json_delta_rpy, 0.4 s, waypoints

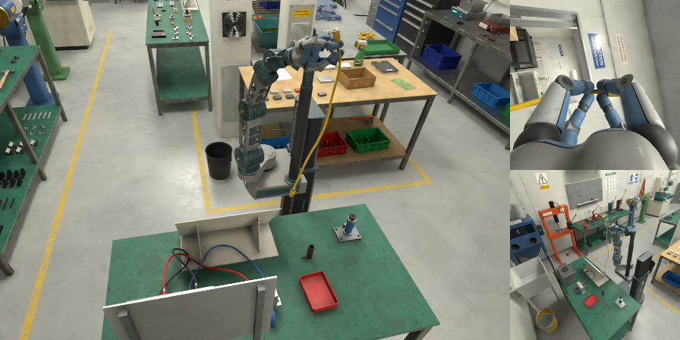R -10 456 890, -45 79 41, 76 10 64, 13, tips 0 -15 156, 17 0 157, 0 17 157, -15 0 156. Base. Camera 453 1364 1271, -19 -73 -66, -98 22 4

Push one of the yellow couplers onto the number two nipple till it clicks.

{"arm": {"position": {"x": -0.1, "y": 0.0, "z": 0.2}, "grip": 0.00, "thumb": {"thumb_x": 0.0, "thumb_y": 12.2, "thumb_z": -6.4}, "index": {"index_x": -20.8, "index_y": 0.0, "index_z": -11.6}, "middle": {"middle_x": 0.0, "middle_y": -21.1, "middle_z": -11.9}, "ring": {"ring_x": 19.3, "ring_y": 0.0, "ring_z": -11.0}}, "base": {"forward": -0.1, "left": 0.0, "turn_left": 0.0}}
